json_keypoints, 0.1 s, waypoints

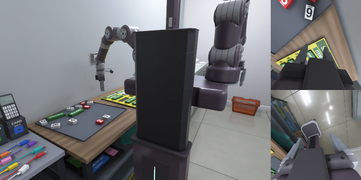R 292 -230 240, 0 0 -100, -21 -98 0, 94. L 188 647 109, 1 0 -100, 69 72 1, 53. Base. Camera -681 -202 457, 81 50 -30, 52 -86 -2
{"right": {"points": [292.5, -229.6, 359.6, 304.7, -174.0, 239.6, 280.2, -285.3, 239.7]}, "left": {"points": [186.8, 647.1, 229.4, 213.7, 673.5, 109.7, 162.8, 620.6, 109.1]}, "base": [0.0, 0.0, 0.000]}

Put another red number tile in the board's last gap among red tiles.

{"right": {"points": [292.8, -229.8, 359.4, 305.2, -174.3, 239.4, 280.7, -285.6, 239.5]}, "left": {"points": [110.4, 687.1, 222.7, 140.2, 709.6, 102.9, 81.7, 665.3, 102.5]}, "base": [-0.3, 0.3, -0.001]}
